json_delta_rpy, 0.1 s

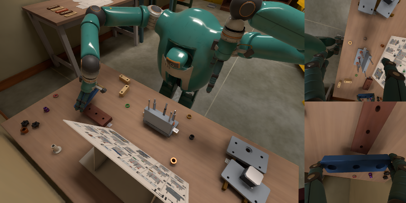R 561 -267 100, 9 -32 -94, 94 33 -2, 126, tips 0 -80 142, 12 84 141, -12 84 141. L 319 224 333, 1 0 -100, 98 22 0, 126, tips 0 75 145, 12 -74 147, -12 -74 147. Base. Camera 821 271 682, -56 -34 -75, -57 82 6

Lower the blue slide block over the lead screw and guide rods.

{"right": {"position": {"x": -9.7, "y": 18.5, "z": 10.3}, "rotation": {"roll": 0.4, "pitch": 0.0, "yaw": 3.4}}}
